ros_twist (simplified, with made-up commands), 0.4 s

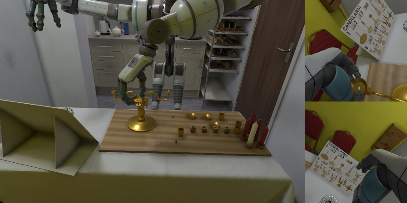R 605 -509 486, 0 0 -100, 100 0 0, 119, tips 21 -14 152, 30 130 154, 6 130 155. L 781 -69 248, -17 12 -98, -72 66 21, 35, tips 23 -29 153, 34 -85 154, 9 -85 153. Base. Camera 1419 96 565, -88 -14 -46, -16 99 1

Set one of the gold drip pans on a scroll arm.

right_twist: {linear: {x: 0.000, y: 0.000, z: 0.000}, angular: {x: 0.00, y: 0.00, z: 0.00}}
right_gripper: {position: 0.119}
right_thumb: {thumb_x: 0.000, thumb_y: 0.000, thumb_z: 0.000}
right_index: {index_x: 0.000, index_y: 0.000, index_z: 0.000}
right_middle: {middle_x: 0.000, middle_y: 0.000, middle_z: 0.000}
left_twist: {linear: {x: -0.024, y: -0.004, z: -0.009}, angular: {x: -0.03, y: -0.01, z: 0.00}}
left_gripper: {position: 0.020}
left_thumb: {thumb_x: 0.000, thumb_y: 0.000, thumb_z: 0.000}
left_index: {index_x: 0.000, index_y: 0.000, index_z: 0.000}
left_middle: {middle_x: 0.000, middle_y: 0.000, middle_z: 0.000}
cmd_vel: {linear: {x: 0.000, y: 0.000}, angular: {z: 0.000}}
